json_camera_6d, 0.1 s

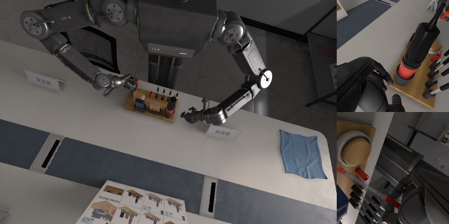R -167 -138 872, 86 38 34, 5 -73 68, 1, tips 16 29 91, 16 47 91, 6 38 53, -9 36 47, -19 35 43. L 103 -7 877, -17 -38 91, 85 -52 -5, 11, tips 14 -23 90, 15 -56 91, 5 -36 62, -8 -33 56, -17 -33 50. Base. Camera 935, 14 -39 -91
{"right": {"position": [-0.167, -0.138, 0.872], "rotation": [-0.508, 0.568, 0.648, 0.052, -0.731, 0.681], "gripper": 0.001, "thumb": [0.016, 0.029, 0.091], "index": [0.016, 0.047, 0.091], "middle": [0.006, 0.038, 0.053], "ring": [-0.009, 0.036, 0.047], "little": [-0.019, 0.035, 0.043]}, "left": {"position": [0.103, -0.007, 0.877], "rotation": [-0.493, -0.767, -0.411, 0.852, -0.520, -0.051], "gripper": 0.011, "thumb": [0.014, -0.023, 0.090], "index": [0.015, -0.056, 0.091], "middle": [0.005, -0.036, 0.062], "ring": [-0.008, -0.033, 0.056], "little": [-0.017, -0.033, 0.050]}, "base": [0.000, 0.000, 0.000]}

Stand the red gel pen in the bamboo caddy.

{"right": {"position": [-0.143, -0.165, 0.876], "rotation": [-0.464, 0.449, 0.764, 0.222, -0.776, 0.591], "gripper": 0.000, "thumb": [0.016, 0.034, 0.089], "index": [0.016, 0.042, 0.089], "middle": [0.006, 0.038, 0.054], "ring": [-0.009, 0.036, 0.047], "little": [-0.018, 0.035, 0.043]}, "left": {"position": [0.103, -0.007, 0.877], "rotation": [-0.493, -0.767, -0.411, 0.852, -0.521, -0.051], "gripper": 0.011, "thumb": [0.014, -0.023, 0.091], "index": [0.015, -0.056, 0.091], "middle": [0.005, -0.036, 0.062], "ring": [-0.008, -0.033, 0.056], "little": [-0.017, -0.033, 0.050]}, "base": [0.000, 0.000, 0.000]}
